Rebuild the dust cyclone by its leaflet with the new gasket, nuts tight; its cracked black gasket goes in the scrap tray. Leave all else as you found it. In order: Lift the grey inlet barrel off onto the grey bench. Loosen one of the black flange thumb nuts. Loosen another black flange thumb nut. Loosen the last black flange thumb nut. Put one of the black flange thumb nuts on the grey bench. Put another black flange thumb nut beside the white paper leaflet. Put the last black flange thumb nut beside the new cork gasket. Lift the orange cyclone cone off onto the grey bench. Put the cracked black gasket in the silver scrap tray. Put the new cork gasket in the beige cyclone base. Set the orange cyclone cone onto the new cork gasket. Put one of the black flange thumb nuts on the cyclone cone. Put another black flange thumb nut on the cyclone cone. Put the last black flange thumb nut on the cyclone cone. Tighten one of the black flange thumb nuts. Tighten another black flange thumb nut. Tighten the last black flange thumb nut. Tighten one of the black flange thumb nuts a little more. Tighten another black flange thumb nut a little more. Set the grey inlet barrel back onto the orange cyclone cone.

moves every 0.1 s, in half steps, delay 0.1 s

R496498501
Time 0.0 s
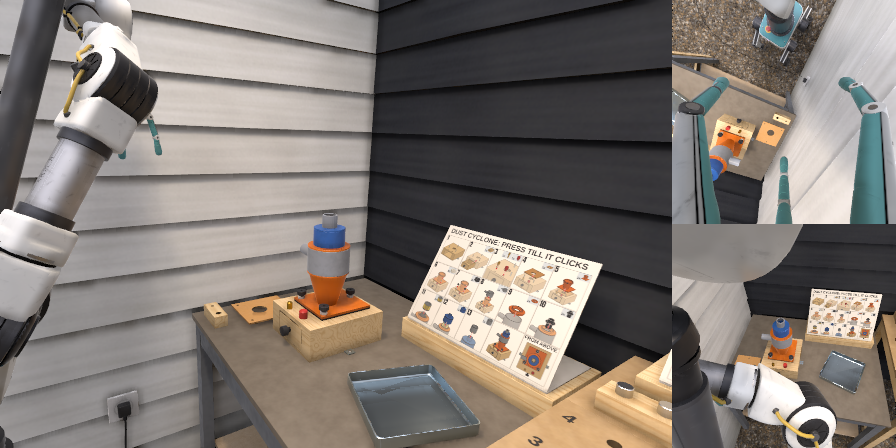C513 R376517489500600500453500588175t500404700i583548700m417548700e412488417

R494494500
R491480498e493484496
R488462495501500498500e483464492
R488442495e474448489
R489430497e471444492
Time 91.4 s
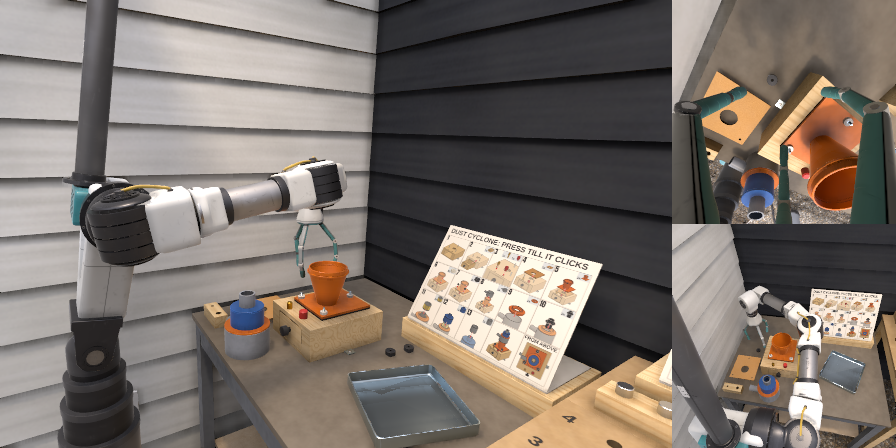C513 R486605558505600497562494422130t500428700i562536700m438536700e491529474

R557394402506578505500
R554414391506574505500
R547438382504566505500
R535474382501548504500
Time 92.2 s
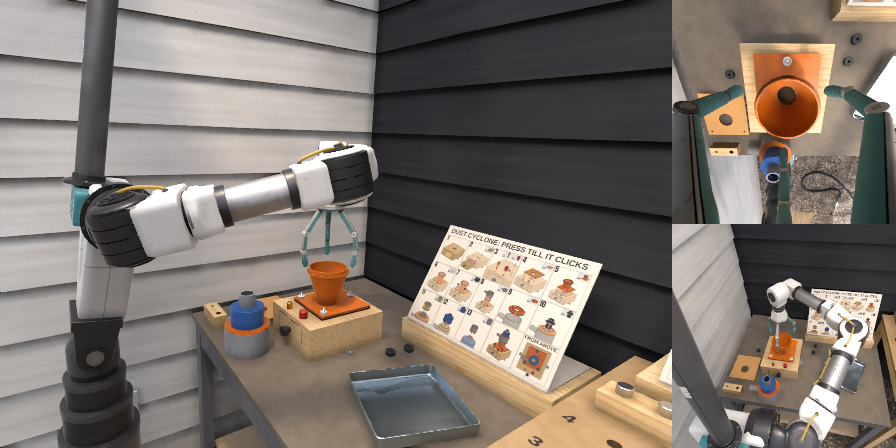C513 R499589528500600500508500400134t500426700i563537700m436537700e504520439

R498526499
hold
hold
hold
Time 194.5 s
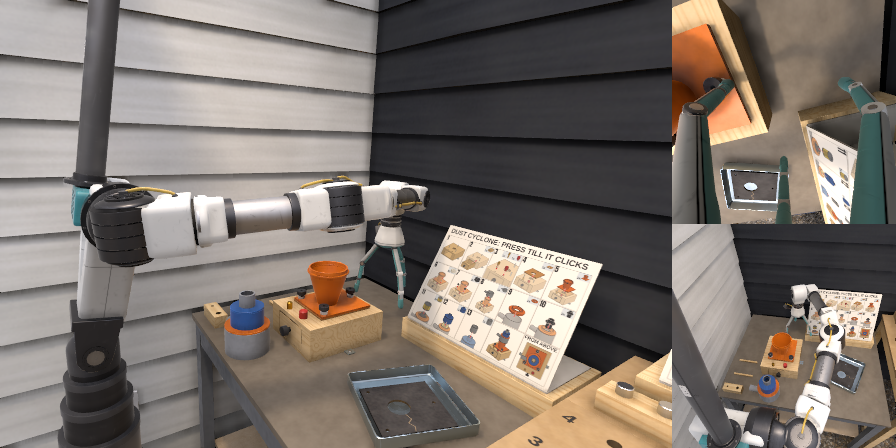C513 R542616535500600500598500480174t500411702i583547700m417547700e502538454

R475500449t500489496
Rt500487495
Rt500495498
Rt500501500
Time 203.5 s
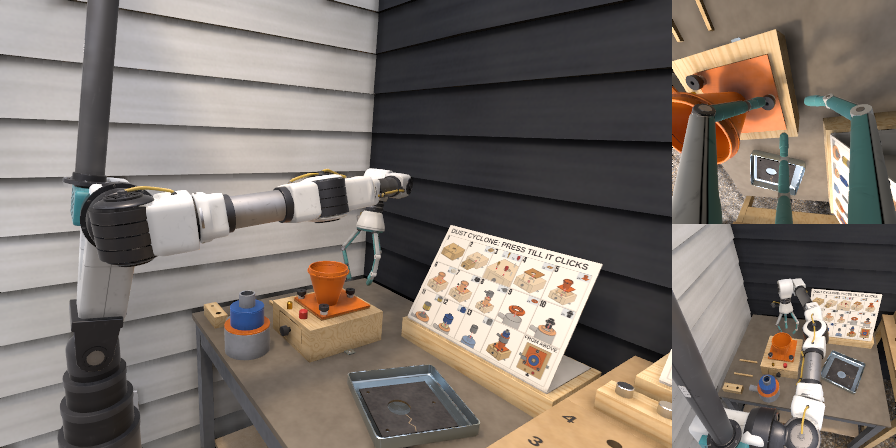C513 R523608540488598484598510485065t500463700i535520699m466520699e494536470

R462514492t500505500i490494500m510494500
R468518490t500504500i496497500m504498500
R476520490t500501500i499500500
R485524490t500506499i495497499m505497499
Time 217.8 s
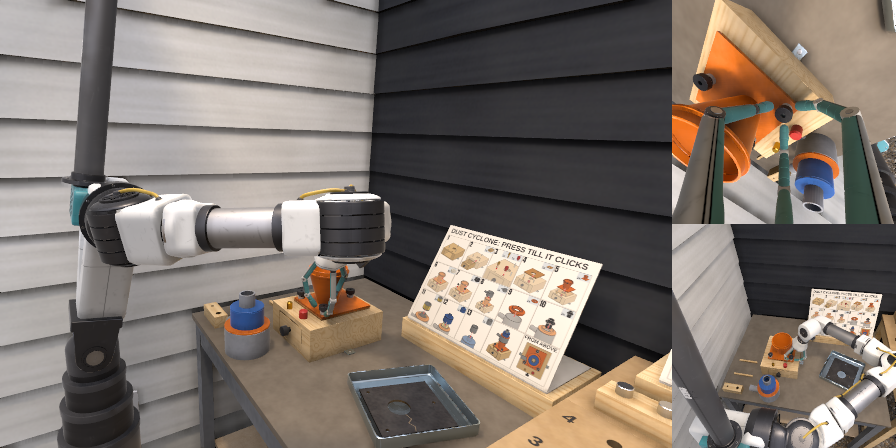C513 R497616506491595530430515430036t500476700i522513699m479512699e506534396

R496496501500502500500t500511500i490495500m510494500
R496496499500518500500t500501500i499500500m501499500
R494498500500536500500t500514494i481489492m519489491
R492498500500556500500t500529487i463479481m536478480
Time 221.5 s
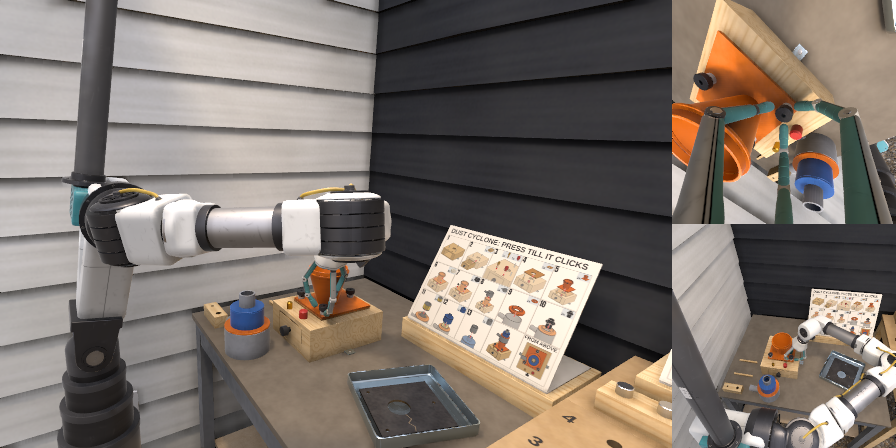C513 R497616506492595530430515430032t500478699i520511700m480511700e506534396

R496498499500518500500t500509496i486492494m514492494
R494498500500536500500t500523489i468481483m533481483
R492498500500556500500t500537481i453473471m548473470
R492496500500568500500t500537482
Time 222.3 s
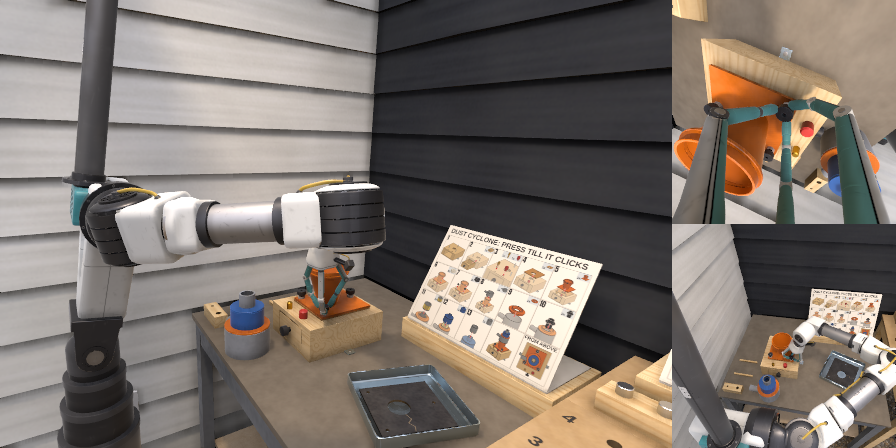C513 R497616506505595530407515467020t500484697i517503698m489512698e506531398

R494496500499540498500i450487474m538464474
R494496500499526498500t500532486i452491477m533463477
Rt500534485i450492476m533461476
Rt500535484i448492474m535458473
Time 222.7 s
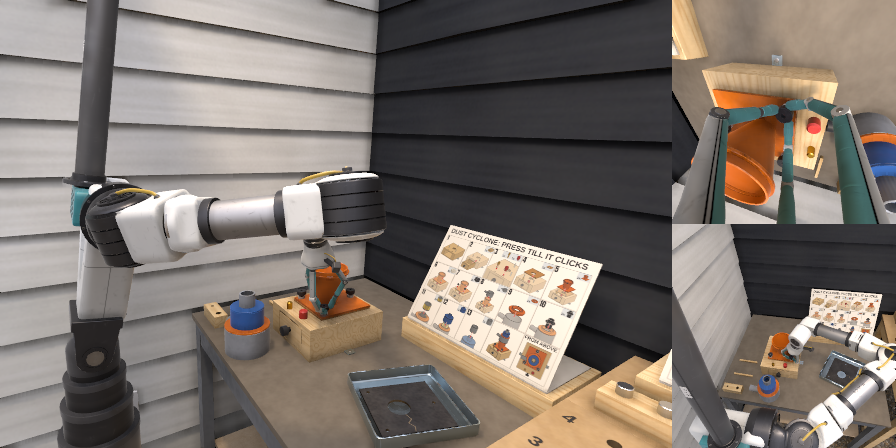C513 R497616506513595528401515493019t500485697i516500698m491514698e506528401

Ri448493474m535457473
Ri448494475m534456473
Rt501536484i448496475m533455473
hold
Rt501528488i459492481m531466479
Rt500510497i486498496m510488496
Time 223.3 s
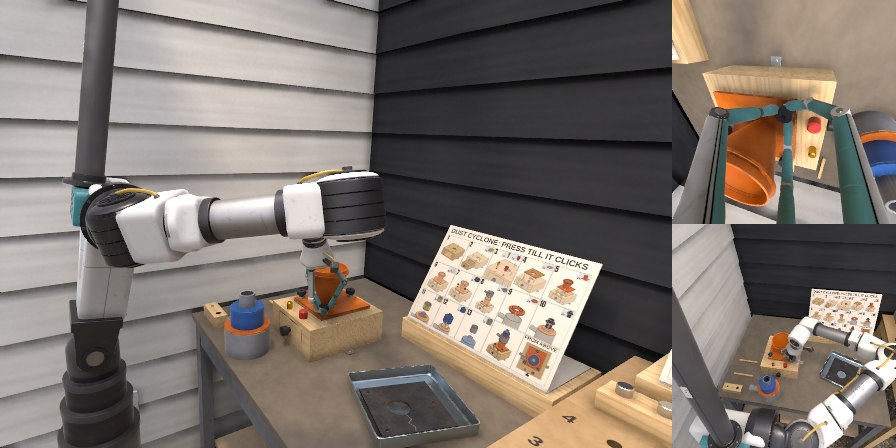C513 R497616506513595528401515495020t500484697i516500698m491514698e506527401

R496496501500502500500t500499500i500501500m500500501
Rt500499500i500501500m499500500
R498496499t500499500i500502500m498500500
R495488497t500499500i500502500m498500500
R494478495t500495500i505506500m493502500
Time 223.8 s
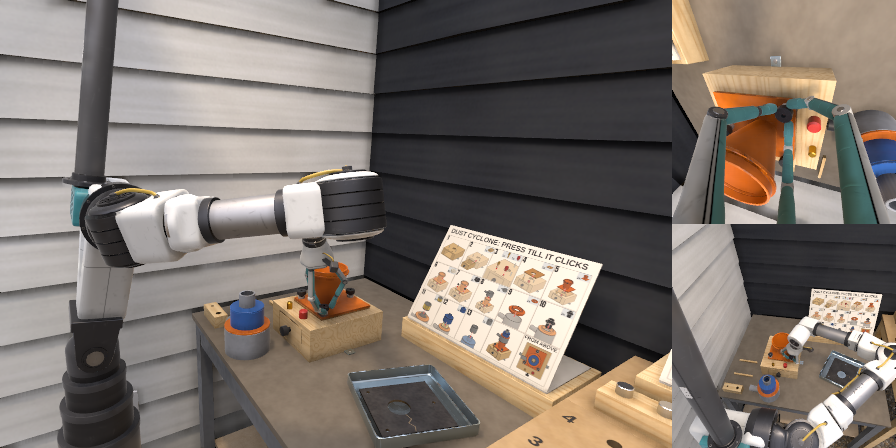C513 R497616506513595528401515495025t500481698i519501698m489515698e506527401

R489462491t500492501i506510501m490500501
R482450487499496498500i504509501m491499501
R467442487495476491500t500498501i501506501m495498501
R456438486489452482500m498498500e491464498
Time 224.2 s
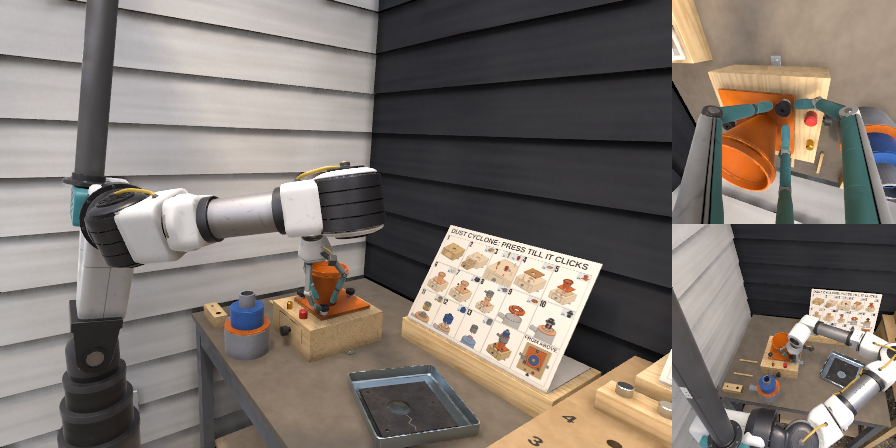C513 R495610504514595528401516494039t500473699i524511699m479515699e506526399

R447440490483430476500m499499500e492460509
R446446493478416473500e493456519
R447456497477412471500i500501500
R451464502476412474500
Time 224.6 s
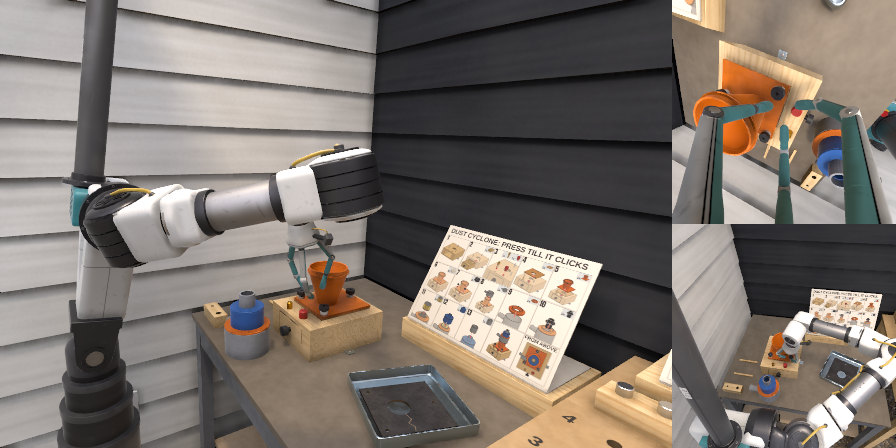C513 R488602502516596525413525458039t500474699i523512700m478513699e505520401

R453470511476412474500
R453474518474410474500
R456478527474408474500e497472561
R459482533474406474500e493472569
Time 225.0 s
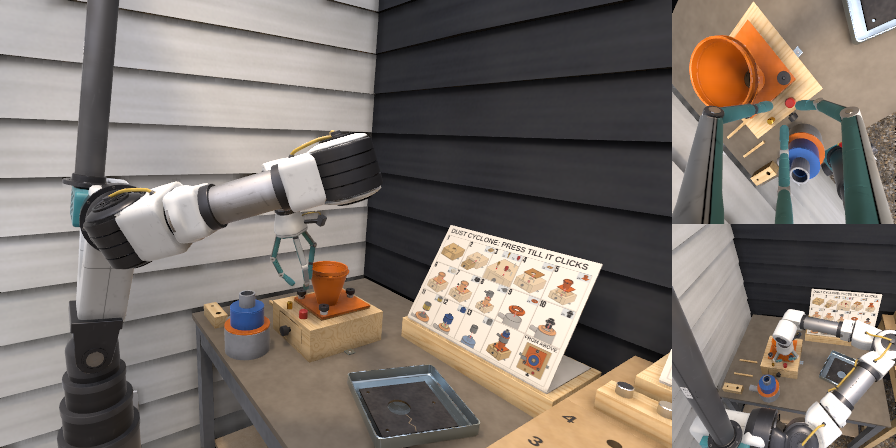C513 R481597503519596520447527420040t500474699i523513700m478513699e504514408

R462484536472406477500e492472567
R465488537471406477500
R468488540469404480500
R471490544469404480500
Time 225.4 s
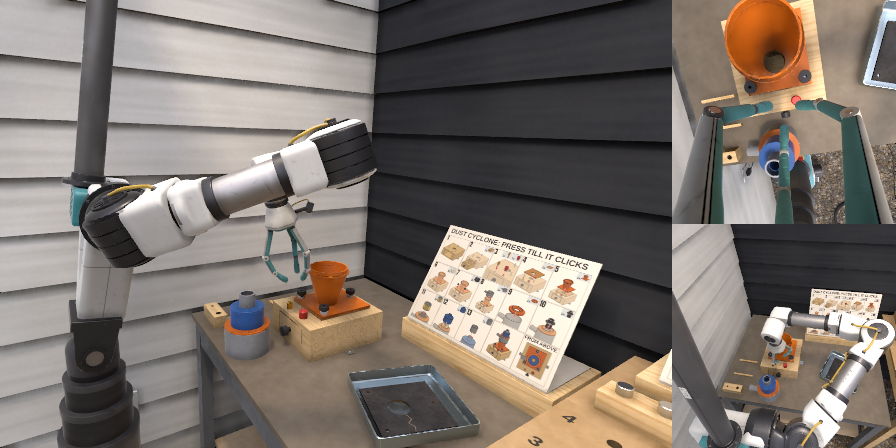C513 R476595509522596516496517402040t500474699i523513700m478513699e503509420

R474492547469404480500
R476496548470404482500
R480500547470408484500e486496567
R484504546471412485500
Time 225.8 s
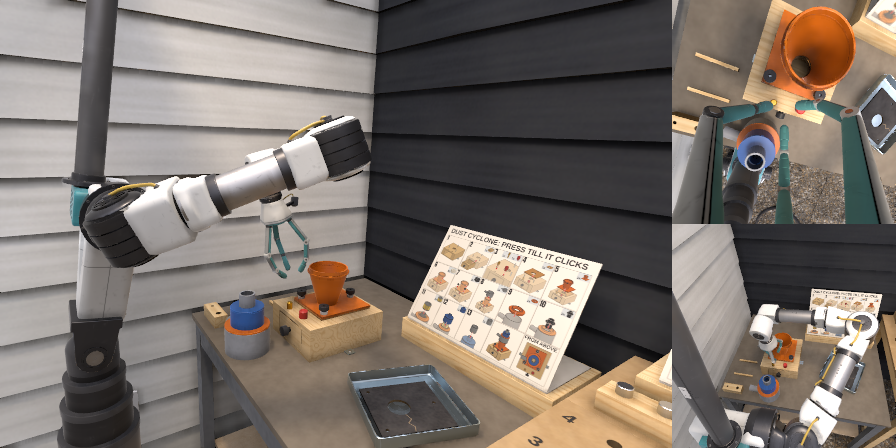C513 R473594516525596511547498412040t500474699i523513700m478513699e501508432

R490510545471416485500
R498516542471418485500
R506524542469416488500
R512532542468414489500
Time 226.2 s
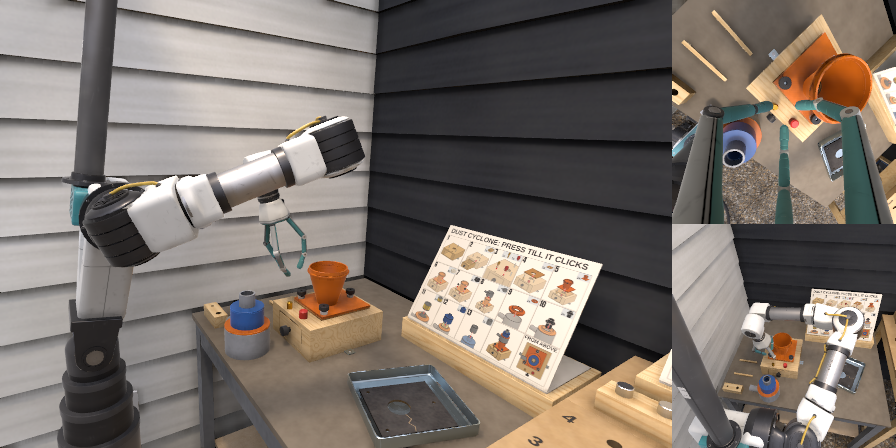C513 R472596522527596507580481443040t500474699i523513700m478513699e499508443

R518544541466412489500
R520554540466414491500e493528548
R521566536473432493500e494536545
R521572531482454495500
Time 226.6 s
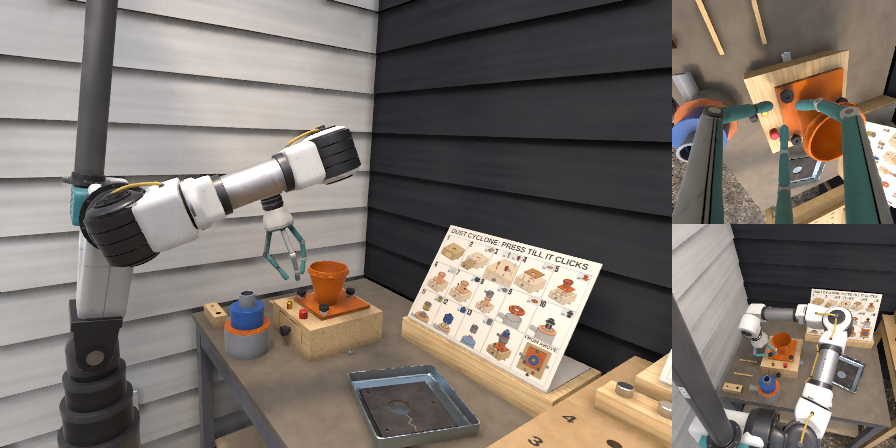C513 R475603528530595503595471490040t500474699i523513700m478513699e498512451

R516566520491474496500
R513554511
R509536504
R507522502
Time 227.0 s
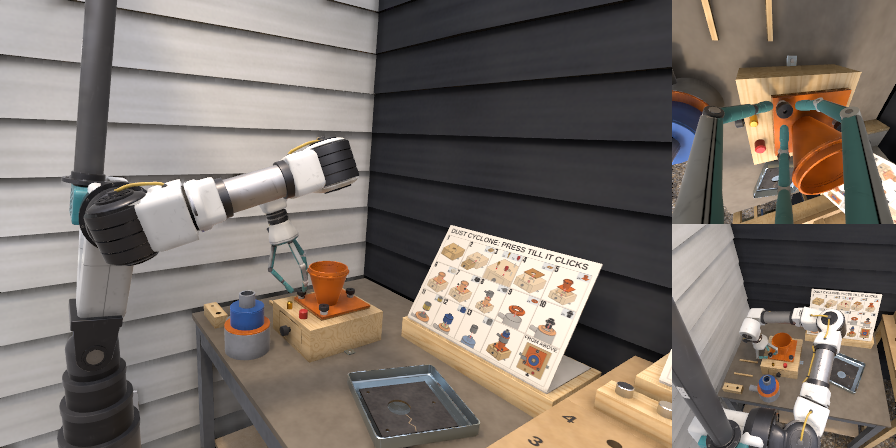C513 R479613531531595502595469506040t500474699i523513700m478513699e497517456

R502512501
hold
hold
hold
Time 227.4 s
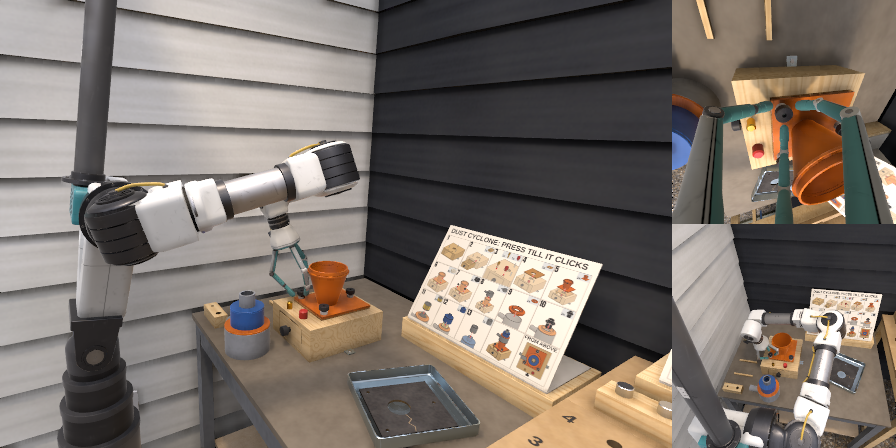C513 R479616532531595502595469506040t500474699i523513700m478513699e498519456

hold
Rt500505500i495497500m504497500
Rt500511500i490495500m509494500
Rt500511500i489494500m510494500
R496498499500504500500t500502500i499500500m501500500
R498498501500518500500t500510496i488493495m512493495
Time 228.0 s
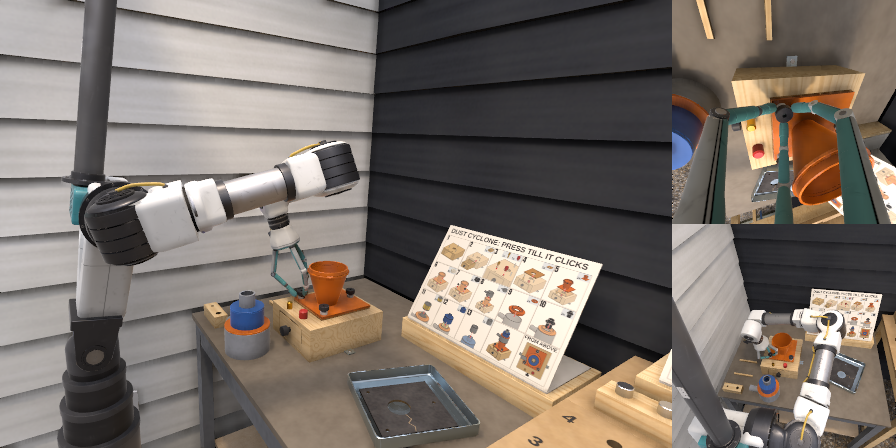C513 R479616532531595502595469506025t500480700i516510700m483510699e498519456

R499498502500538500500t500525489i469482484m530482484
R500498506500556500500t500538482i454473472m545473473
R498496507500570500500t500531486i459477477m537478479
R500496508499574498500t500533485i455474473m541476476
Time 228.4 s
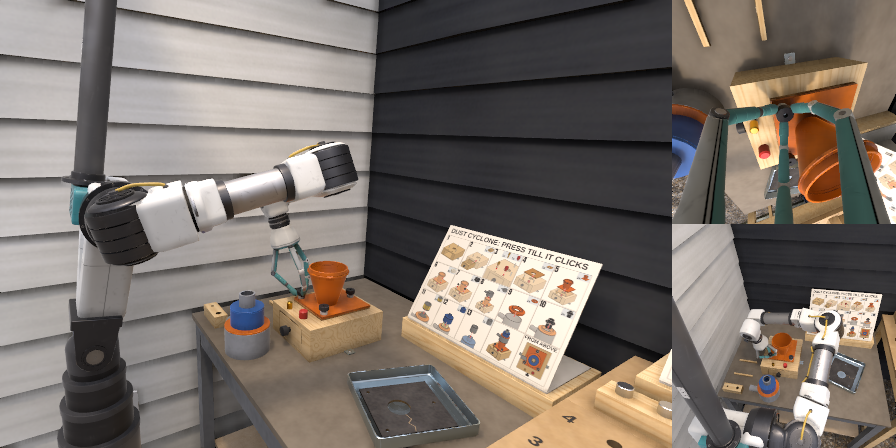C513 R479616531531595499595469496021t500483698i515509699m486508698e497520459

R500496508499574498500t500534484i453473471m544476474
R502496506499566498500t500534485
R502494506501556498500
R501494504501540498500
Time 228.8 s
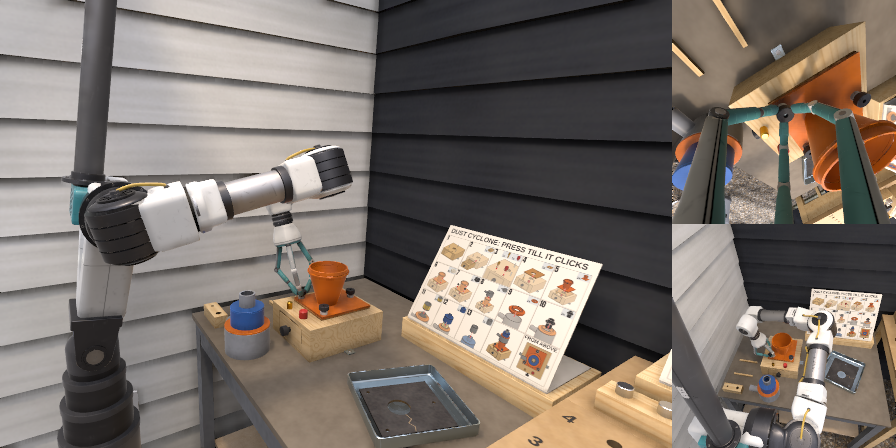C513 R479616532527595486585469457019t500485697i515509699m486508698e495522464

R501494502501526498500
hold
hold
hold
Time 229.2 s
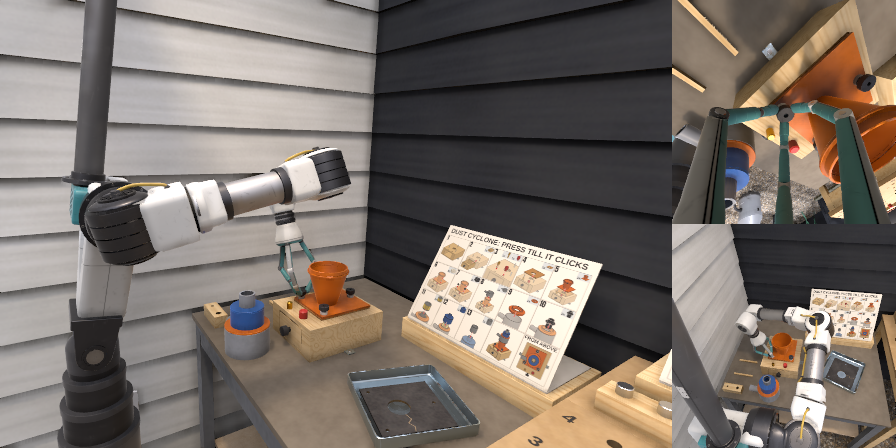C513 R479616532525595481576469442019t500485697i516508699m487508698e494523466

R500494500500502500500
hold
hold
Rt500525490i462480480m534481482
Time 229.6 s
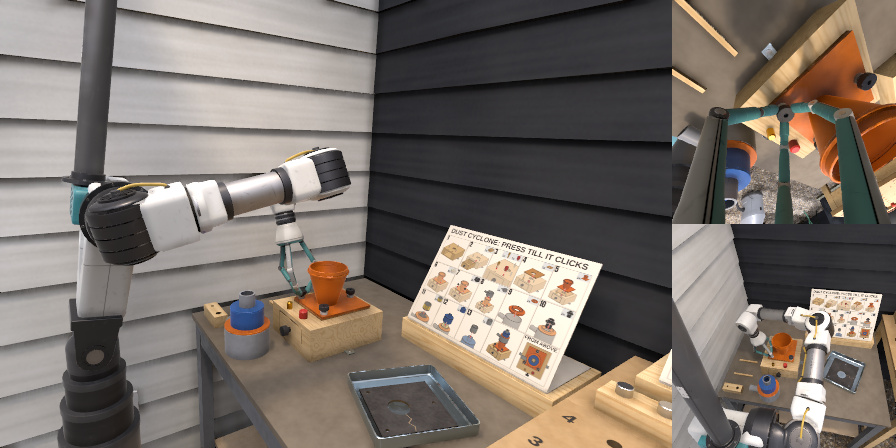C513 R479616532524595481575469441019t500485697i516508699m487508698e494523466

Rt500509497i486493495m512493495
Rt500499500i501500500m499500500
Ri501501500m499501500
Rt500500499i501501500m499501500
R498498501499494498500t500500499i501501500m499501500e498492501
R498498499500460500500t500498500i503502500m497502500
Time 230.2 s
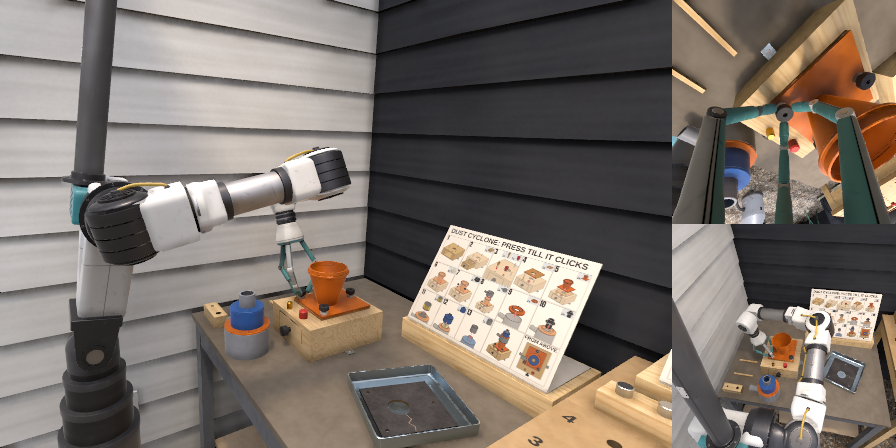C513 R479616532524595481575469441025t500481698i518509699m484509698e494523466

R494498495500420500500t500498500
R495498491500388500500t500498500m499501500
R495498489500378500500t500499500i502501500m499501500
R496498493499408498500t500498501i502501500m497501500
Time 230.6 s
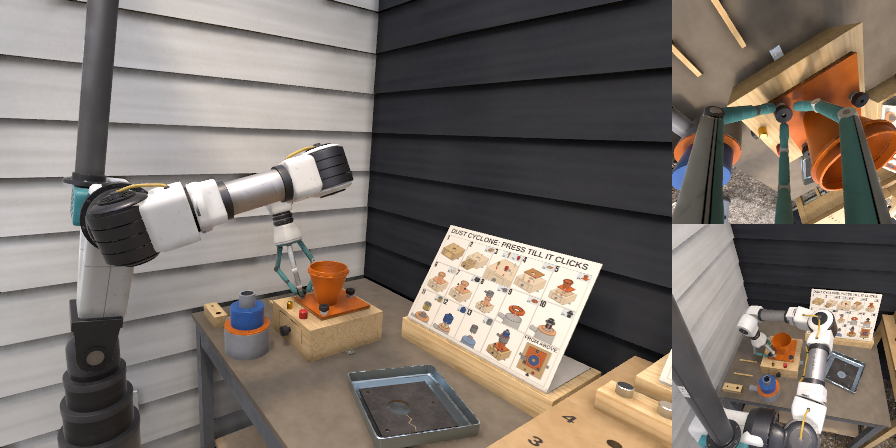C513 R480616532529595490590469468031t500479697i521511699m482511698e495520462

R496498495500446500500t500497502i501501500m497501501
R496498499m497501501
Rt500498501i500501500
hold
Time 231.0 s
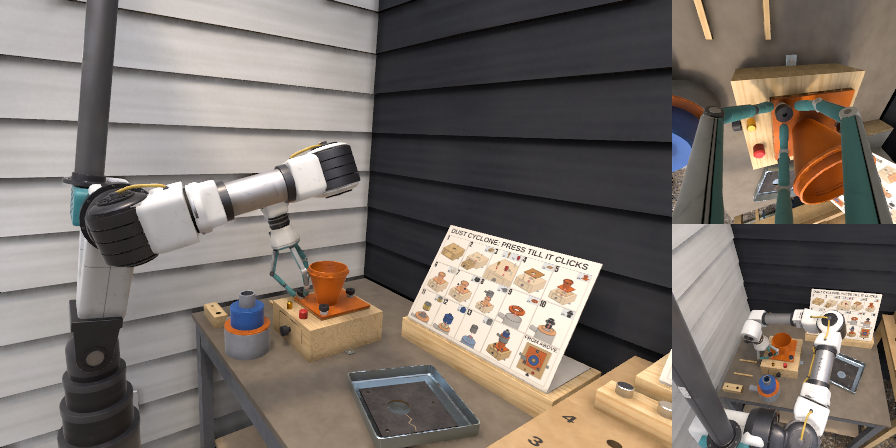C513 R480616531531595502595469505037t500475699i522512699m478512699e498520456

hold
Rt500502500i498499500m502499500
Rt500508500i493496500m507496500
Rt500511500i490494500m510494500
R498498501499502498500t500511500i490494500m510495500
